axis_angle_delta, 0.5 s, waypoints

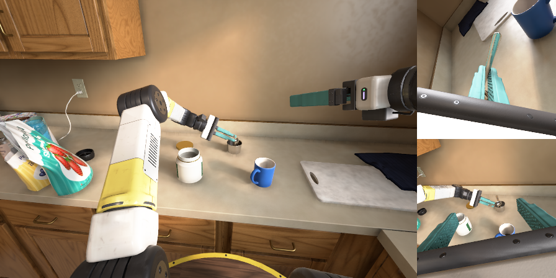R 394 -181 408, 85 42 -32, 45 -89 0, 110. L 754 -9 120, 4 -92 -39, -52 32 -79, 8. Camera -46 11 518, 88 10 -45, 12 -99 0

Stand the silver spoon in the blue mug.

right position: 0.0 0.0 0.0
left position: -5.6 -5.0 8.7; rotation: 0.50 0.80 0.34 19.1; gripper: 0.0
